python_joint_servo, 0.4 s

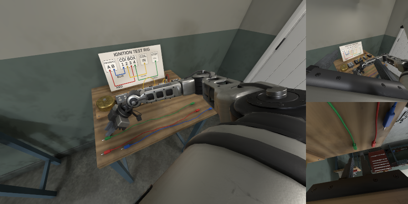R joints 57 48 -82 107 -95 38 152, 424 -48 63, 16 70 -69, -97 24 1, 22. L joints 90 55 -18 141 -84 72 36, 279 92 546, 60 -78 -18, -80 -58 -17, 110. Torso joints 445. Base. Head -40 45. Camera 102 -52 500, 54 -46 -71, -65 -76 0
right.servo_j([0.994, 0.832, -1.427, 1.862, -1.663, 0.658, 2.653])
right.gripper.move(0.022)
left.servo_j([1.570, 0.964, -0.316, 2.466, -1.474, 1.256, 0.633])
left.gripper.move(0.110)
torso.move(0.445)
base.move(0.000, 0.000, 0.000)
head.move(-0.702, 0.786)

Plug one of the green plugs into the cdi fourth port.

right.servo_j([0.991, 0.819, -1.431, 1.854, -1.680, 0.653, 2.662])
left.servo_j([1.569, 0.965, -0.315, 2.466, -1.474, 1.255, 0.633])
head.move(-0.701, 0.786)
